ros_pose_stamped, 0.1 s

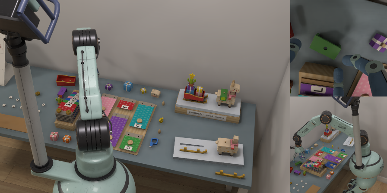R 525 249 68, -1 0 -100, -31 -95 1, 56, tips 0 -76 146, 14 8 147, -14 8 147. Base. Camera -800 -402 1354, 69 18 -70, 25 -97 -1
pose: {position: {x: 0.5253, y: 0.2493, z: 0.0681}, orientation: {x: 0.988, y: -0.157, z: -0.003, w: 0.003}}
gripper: {position: 0.0562}
thumb: {thumb_x: 0.0000, thumb_y: -0.0762, thumb_z: 0.1464}
index: {index_x: 0.0138, index_y: 0.0079, index_z: 0.1468}
middle: {middle_x: -0.0142, middle_y: 0.0080, middle_z: 0.1467}
base: {forward: 0.0000, left: 0.0000, turn_left: 0.000}

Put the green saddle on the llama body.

pose: {position: {x: 0.5253, y: 0.2493, z: 0.0631}, orientation: {x: 0.988, y: -0.157, z: -0.003, w: 0.003}}
gripper: {position: 0.0559}
thumb: {thumb_x: 0.0000, thumb_y: -0.0761, thumb_z: 0.1468}
index: {index_x: 0.0137, index_y: 0.0077, index_z: 0.1469}
middle: {middle_x: -0.0134, middle_y: 0.0074, middle_z: 0.1464}
base: {forward: 0.0000, left: 0.0001, turn_left: 0.000}
